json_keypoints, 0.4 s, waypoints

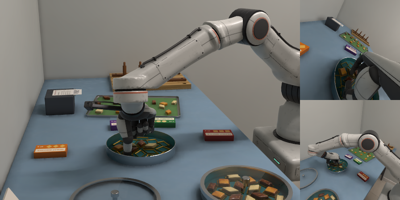R 669 90 14, -2 -13 -99, -20 -97 13, 12, tips 25 43 155, 25 90 157, 9 63 95, -14 59 83, -30 57 75. Base. Camera 777 1225 526, -14 -94 -30, -99 15 0
{"arm": {"points": [671.4, 105.3, 132.8, 672.2, 105.4, 11.7, 665.7, 74.1, 15.9], "thumb": [24.9, 42.8, 154.8], "index": [24.8, 89.7, 157.3], "middle": [8.9, 62.8, 95.1], "ring": [-14.1, 59.4, 82.8], "little": [-30.5, 57.4, 75.3]}, "base": [0.0, 0.0, 0.000]}

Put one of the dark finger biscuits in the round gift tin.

{"arm": {"points": [666.7, 87.0, 174.7, 667.6, 89.1, 53.3, 659.8, 54.0, 58.1], "thumb": [24.2, 37.9, 154.8], "index": [23.9, 95.1, 156.9], "middle": [8.9, 61.6, 104.2], "ring": [-14.0, 58.7, 89.4], "little": [-30.4, 55.7, 83.4]}, "base": [0.3, -0.2, 0.000]}
